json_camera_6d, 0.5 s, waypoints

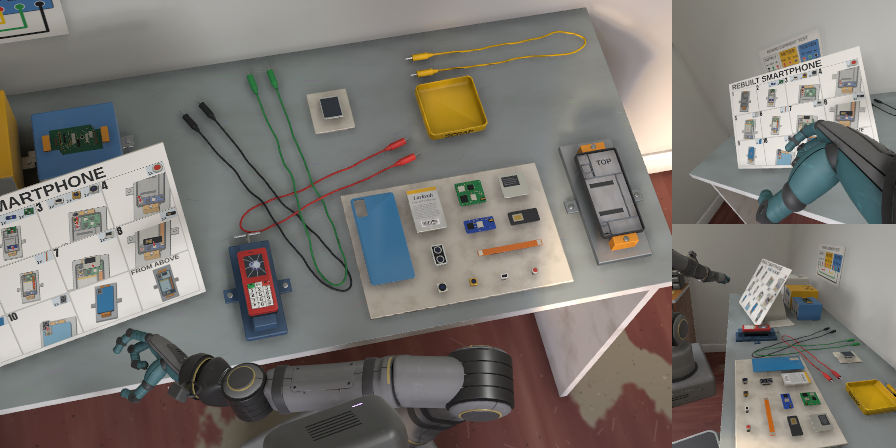R -313 214 1614, -86 42 29, -26 -85 45, 37, tips 13 5 98, 13 73 98, 5 37 63. Camera 1753, 6 -42 -90
{"arm": {"position": [-0.313, 0.214, 1.614], "rotation": [-0.440, -0.315, -0.841, -0.258, -0.853, 0.454], "gripper": 0.037, "thumb": [0.013, 0.005, 0.098], "index": [0.013, 0.073, 0.098], "middle": [0.005, 0.037, 0.063]}}

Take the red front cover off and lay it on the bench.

{"arm": {"position": [-0.263, 0.183, 1.643], "rotation": [-0.490, -0.499, -0.715, 0.138, -0.854, 0.501], "gripper": 0.010, "thumb": [0.014, 0.018, 0.093], "index": [0.014, 0.061, 0.094], "middle": [0.005, 0.037, 0.060]}}
